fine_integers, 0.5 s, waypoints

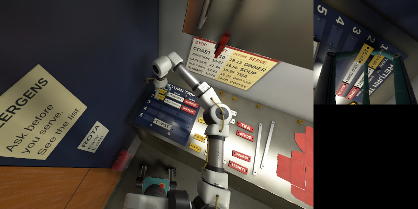R 679 30 41, 0 0 -100, 94 -35 0, 39, tips 0 -29 199, 20 14 198, -20 14 199. Base. Camera 215 3 821, 45 5 -89, 10 -99 0
67942,2999,4069,25804,17890,-18,3908,0,-2895,19900,2016,1366,19845,-2041,1357,19876,0,0,0

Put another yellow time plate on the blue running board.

67746,2886,3744,25920,17958,-68,2430,0,-1941,19715,1714,670,19646,-1610,695,19730,-12,14,0
